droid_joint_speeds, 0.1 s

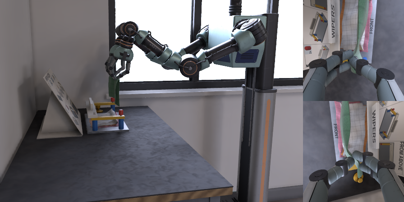R joints 55 -13 71 1 -111 8, 672 -92 244, 24 19 -95, 97 2 25, 1, tips 0 -7 145, 12 6 147, -12 18 144. L joints 55 -15 71 -2 -111 10, 670 79 245, 24 -17 -95, -97 -2 -25, 0, tips 0 1 143, 12 -8 146, -12 -13 145. Torso joints 706. Base. Camera 817 1567 426, -20 -96 -19, -98 20 1

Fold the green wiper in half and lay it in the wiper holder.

[0.00, 0.01, -0.02, 0.01, 0.01, 0.00, 1.00, 0.000, 0.000, 0.000, 0.000, 0.000, 0.000, 0.000, 0.000, 0.000, 0.01, -0.01, -0.03, -0.01, 0.01, 0.00, 1.00, 0.000, 0.000, 0.000, 0.000, 0.000, 0.000, 0.000, 0.000, 0.000, 0.000, -0.012, -0.048, -0.01]
